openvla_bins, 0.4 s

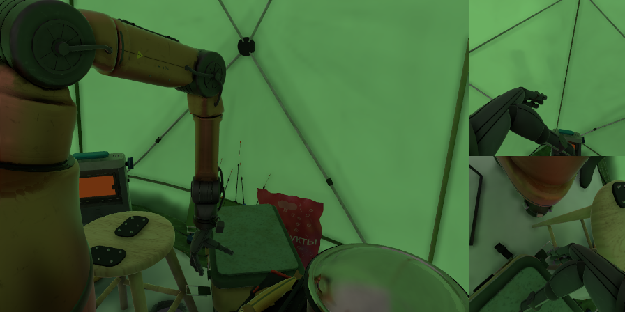R -51 288 956, 56 74 36, -82 56 11, 81, tips 12 -10 103, 18 89 104, 3 90 105, -11 90 102. L -647 -238 823, 45 14 88, 68 59 -44, 81, tips 13 10 103, 18 -89 104, 3 -89 105, -11 -90 102. Camera 1024, 0 -93 -36

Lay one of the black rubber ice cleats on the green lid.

133 105 120 126 125 137 255 128 128 128 128 128 128 128 128 128 128 128 128 128 128 128 128 128 128 255 128 128 128 128 128 128 128 128 128 128 128 128
